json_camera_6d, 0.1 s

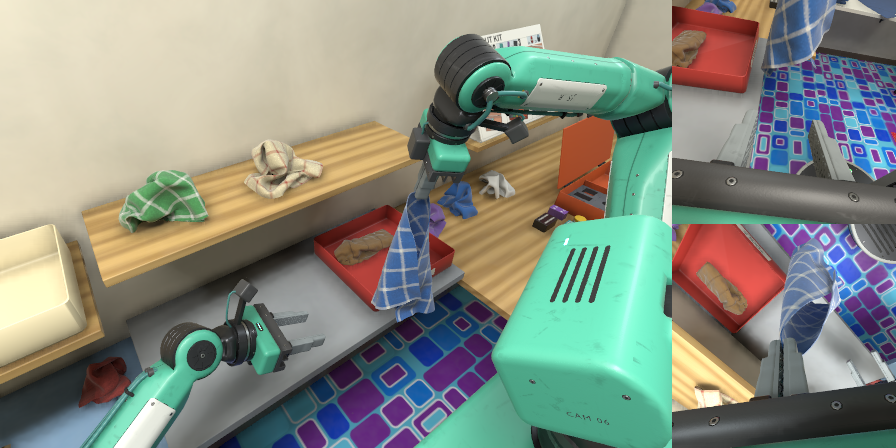R 144 -58 621, -11 61 78, 3 79 -61, 2. L -49 188 669, 77 3 64, 54 50 -67, 50. Base. Camera 1605, -1 -79 -61
{"right": {"position": [0.144, -0.058, 0.621], "rotation": [0.993, 0.041, 0.106, 0.033, 0.790, -0.613], "gripper": 0.002}, "left": {"position": [-0.049, 0.188, 0.669], "rotation": [0.344, -0.864, -0.368, 0.543, 0.502, -0.673], "gripper": 0.050}, "base": [0.000, 0.000, 0.000]}

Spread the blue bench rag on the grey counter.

{"right": {"position": [0.147, -0.052, 0.622], "rotation": [0.993, 0.117, 0.004, -0.086, 0.751, -0.655], "gripper": 0.000}, "left": {"position": [-0.046, 0.189, 0.672], "rotation": [0.341, -0.865, -0.368, 0.545, 0.501, -0.672], "gripper": 0.050}, "base": [0.000, 0.000, 0.000]}
